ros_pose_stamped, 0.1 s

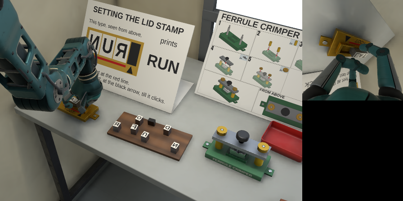R 430 224 35, 0 49 -87, -5 87 49, 41, tips 0 30 106, 24 14 152, -24 14 152. Camera -122 -456 779, 62 43 -66, 56 -83 -1
pose: {position: {x: 0.4300, y: 0.2242, z: 0.0348}, orientation: {x: -0.021, y: 0.967, z: 0.253, w: 0.008}}
gripper: {position: 0.0405}
thumb: {thumb_x: 0.0000, thumb_y: 0.0298, thumb_z: 0.1064}
index: {index_x: 0.0243, index_y: 0.0140, index_z: 0.1520}
middle: {middle_x: -0.0241, middle_y: 0.0139, middle_z: 0.1522}

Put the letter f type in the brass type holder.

pose: {position: {x: 0.4303, y: 0.2232, z: 0.0467}, orientation: {x: -0.021, y: 0.967, z: 0.253, w: 0.008}}
gripper: {position: 0.0404}
thumb: {thumb_x: 0.0000, thumb_y: 0.0298, thumb_z: 0.1065}
index: {index_x: 0.0246, index_y: 0.0146, index_z: 0.1524}
middle: {middle_x: -0.0245, middle_y: 0.0142, middle_z: 0.1522}
